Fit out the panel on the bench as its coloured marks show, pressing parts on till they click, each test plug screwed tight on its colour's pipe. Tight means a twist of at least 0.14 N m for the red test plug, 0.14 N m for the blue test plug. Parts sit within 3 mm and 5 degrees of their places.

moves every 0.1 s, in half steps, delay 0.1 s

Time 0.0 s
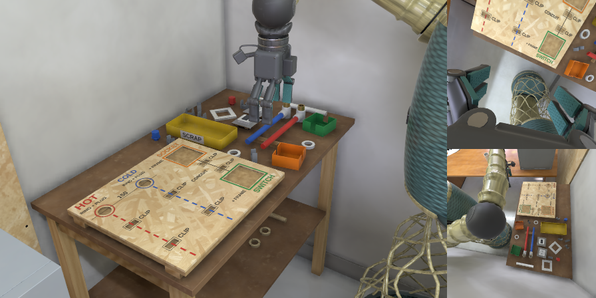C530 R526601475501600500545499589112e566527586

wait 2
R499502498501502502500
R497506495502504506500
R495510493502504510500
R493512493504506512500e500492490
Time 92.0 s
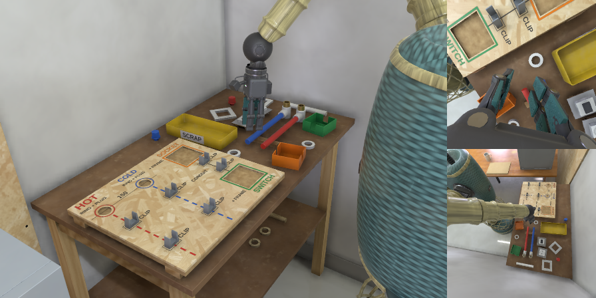C530 R520649557492599490485509598041e604501568

R540500550501536494500
R540498550501536494500
R540498550501536494500
R539500551501536494500e518492497
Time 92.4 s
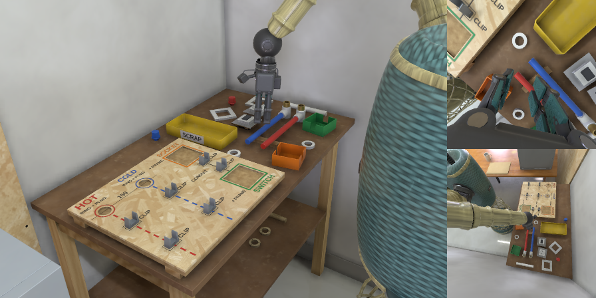C530 R529649569494599492512509599041e608499567

R539500551501536494500
R540500550501536494500
R539498548502536496500
R537498550502536496500
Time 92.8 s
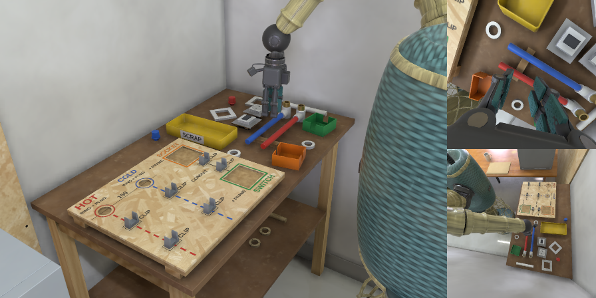C530 R538649582496600493542508590041e613497566

R539498551502536496500
R541500552502536496500e508496497
R540500550502536496500e508496497
R539498548502536496500e504496495
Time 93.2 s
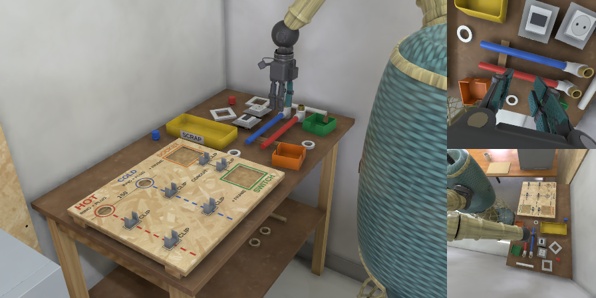C530 R546649592496600495563506578041e615496565

R537498550502538496500e501496494
R539498551502538496500e499496496
R539500551502536496500e499498498
R540500550503536498500e499498498
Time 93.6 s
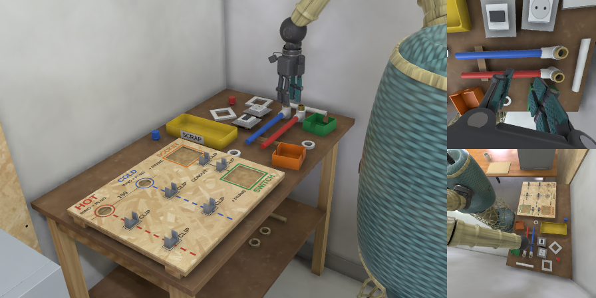C530 R555649604498600497584503554041e616495565

R540500550503536498500e497500500
R537502550503536498500e494502502
R537512545503534498500e490508507
R529522538503528498500e486514512
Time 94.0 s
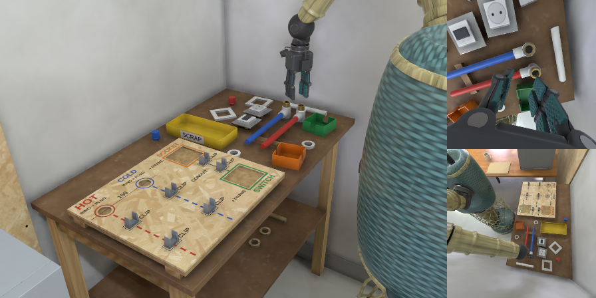C530 R563650614499600499594501533041e616496565

R519528523502518499500e483518514
R508524511502508499500e484514512
R502512503
hold
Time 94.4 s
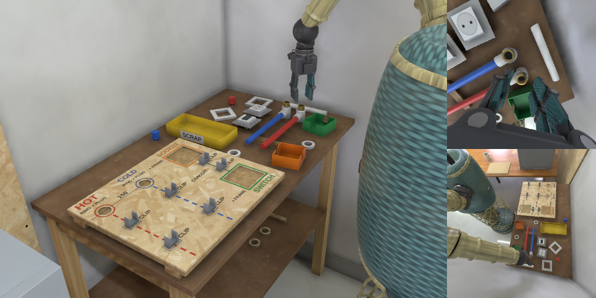C530 R567655620500600500598500518041e614499568

hold
hold
hold
R499510498
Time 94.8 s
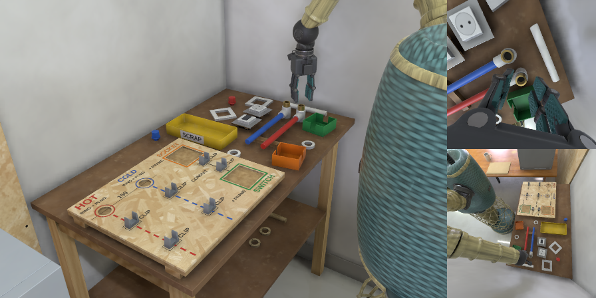C530 R567655620500600500598500518041e613499568

R499522498
R499534498
R497536500
R499532498
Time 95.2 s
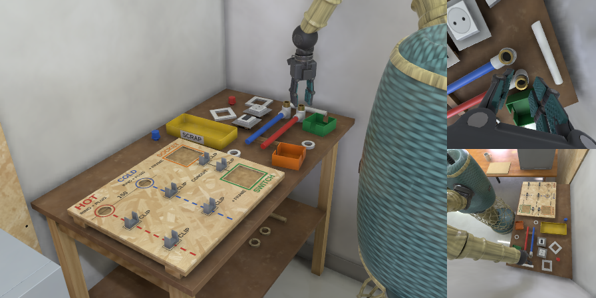C530 R567662620500600500598500518041e610503571

R499522498
R500512497
hold
hold
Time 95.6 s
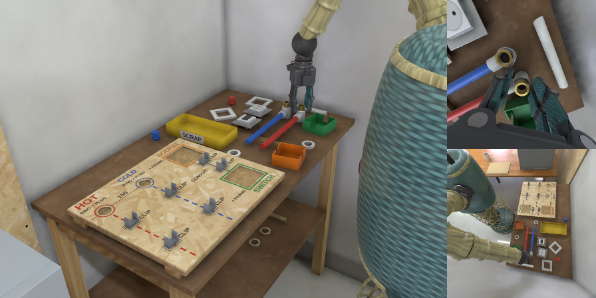C530 R567665620500600500598500518041e609504572

R500498500500500500460
hold
hold
hold
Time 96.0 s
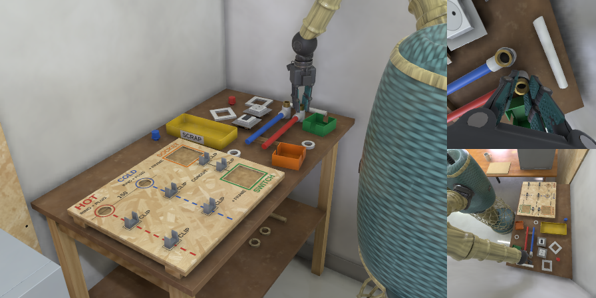C530 R567665620500600500598500518022e609505572

hold
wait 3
R500498497
hold
hold
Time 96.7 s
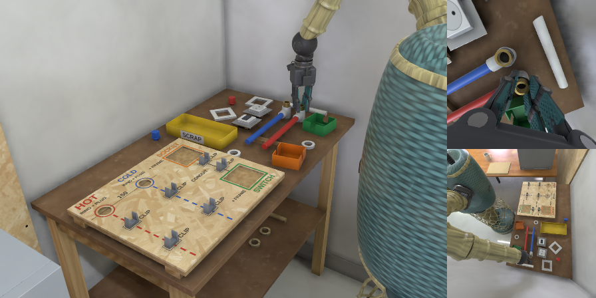C530 R567665620500600500598500518022e609504572

hold
R499478498
R499452498
R497422495
R489406488500498500500e539452458
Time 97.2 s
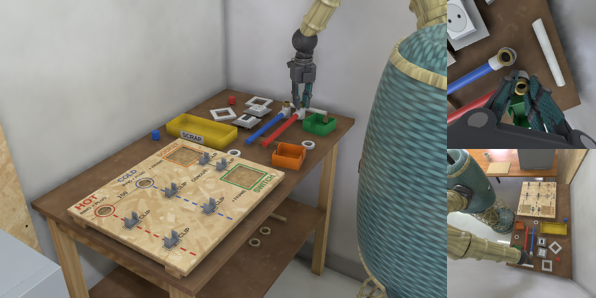C530 R567661620500600500598500518022e610501570

R473408472498492501500e529452455
R457424457497488500500e509458454
R437450442499482498500e485470462
R426474430500478500500
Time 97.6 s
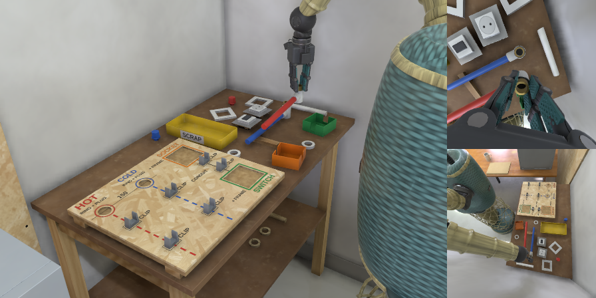C530 R562642614500600500597500524022e615491560

R423492425498478501500
R423498425498478501500
R421500426498476501500
R420500424498476501500e461500486
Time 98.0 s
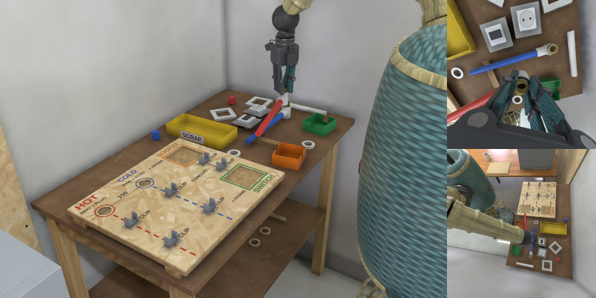C530 R546639599501600500592499539022e606487553

R420500424498476501500
R421498426498476501500
R420498424498476501500
R419500423498476501500
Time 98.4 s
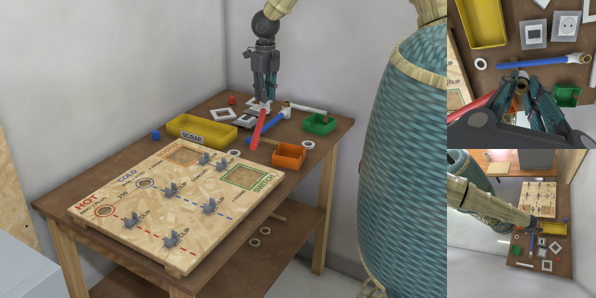C530 R529639583501600500583499555022e595487548

R420498424498476501500e455506485
R423498425498476501500e458508488
R423500425498476501500
R421500426498478501500
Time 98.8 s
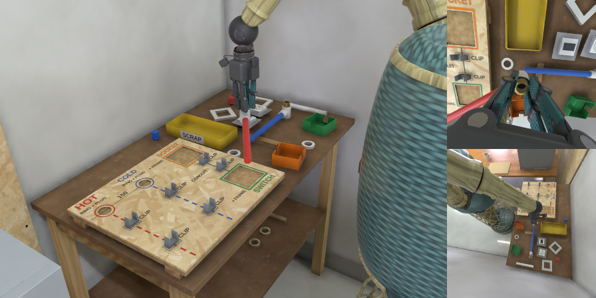C530 R510639564501600500570499571022e580488541

R420500424498478501500
R420498424497476502500
R423500425498476501500
R421498426498476501500e453518482
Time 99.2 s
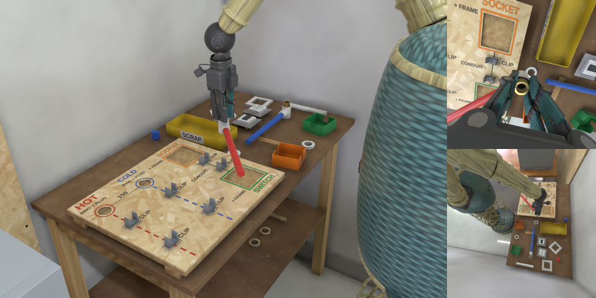C530 R493639548500600500557500582022e569490535

R421498423498476501500e454522483
R421498426498478501500e453522482
R424500427498478501500
R423500425498476501500
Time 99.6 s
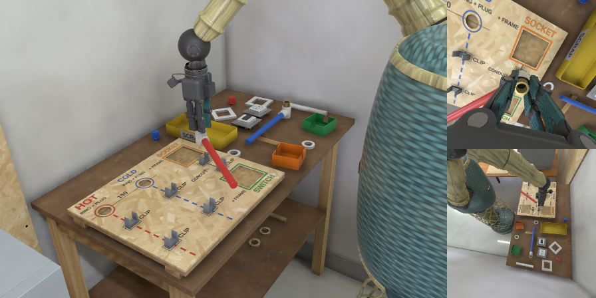C530 R476639532500600500541500591022e558495530

R423500425498476501500
R421498426500476503500
R423500425498476501500e448532475
R421500423498476501500e449536477
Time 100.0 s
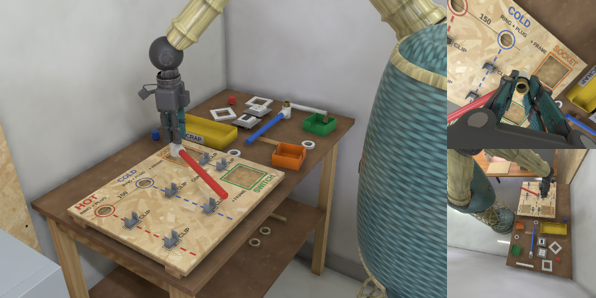C530 R461639517500600500526500597022e549499525

R423500425498478501500e450538474
R423498425498478501500e449538470
R423498425501476502500e448540468
R423500425501476502500e447544466
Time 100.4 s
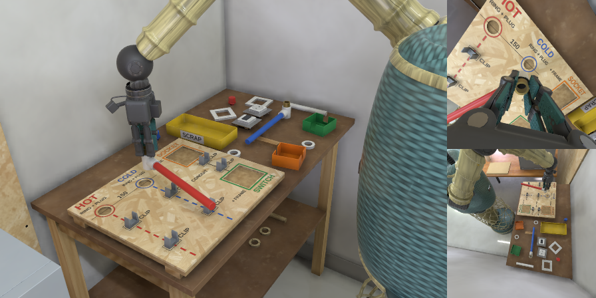C530 R444639501500600499509501600022e537507518

R423502425498476501500
R424506427498478501500
R431520434498480501500
R444532444498482501500
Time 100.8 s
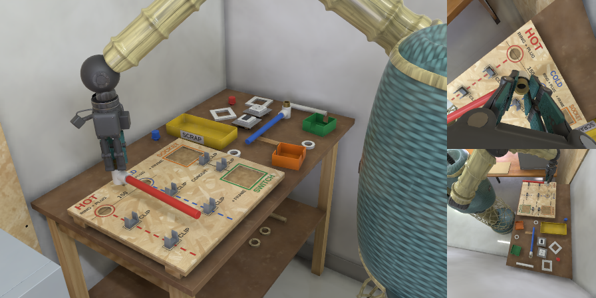C530 R425640483500600499489501599022e523521508

R466538465
R485534486500496503500
R497520495
R500506500
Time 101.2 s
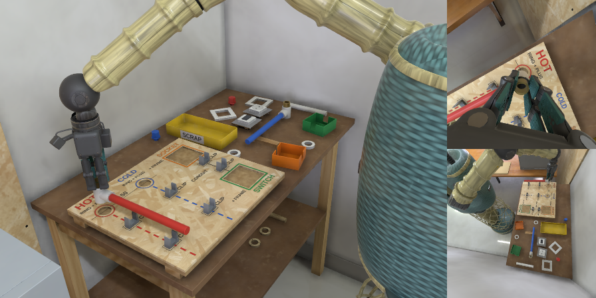C530 R418648476499600499482501598022e518527505

hold
hold
R501498502
hold
R501498502
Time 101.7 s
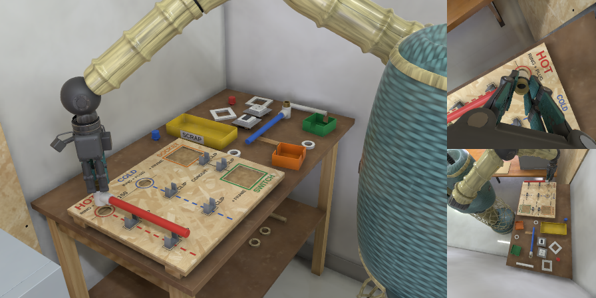C530 R418648476499600499482501598022e518527505

R501498504
R501498504
hold
hold
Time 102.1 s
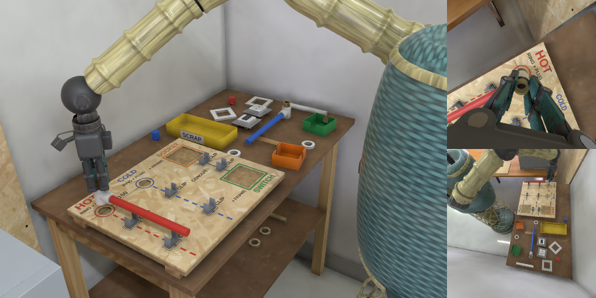C530 R418648477499600499482501598022e518527505

hold
R503506500500502497500
R504510502
R501510502
R501508502
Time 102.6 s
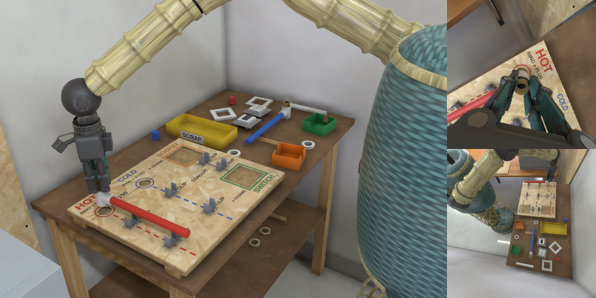C530 R419650478500600499483501599022e518528505

R500512500
R502516499
R502518499
R500518500
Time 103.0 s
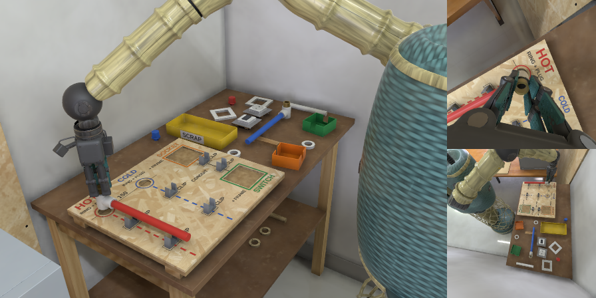C530 R419653478500600499483501599022e517530505

R500516500
R500516500
hold
hold
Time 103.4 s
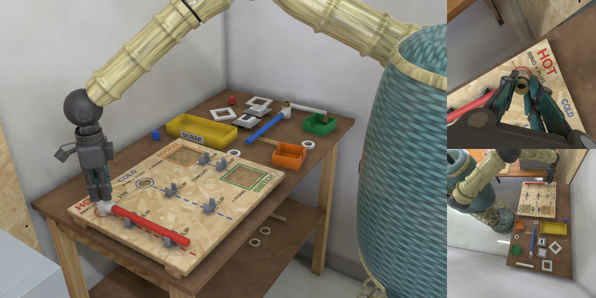C530 R419656478500600499484501599022e516532505

hold
hold
R502508499
R502518499e495514506
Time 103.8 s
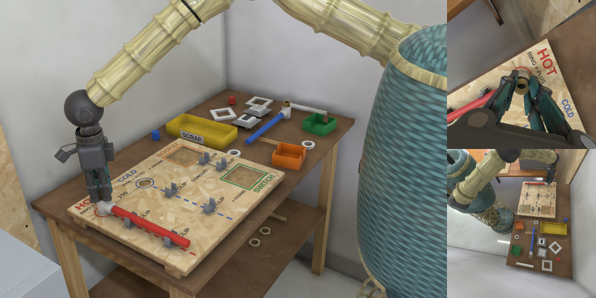C530 R419656478499600499484501599022e516532505

R500522500
R501530502
R501540502
R500546500
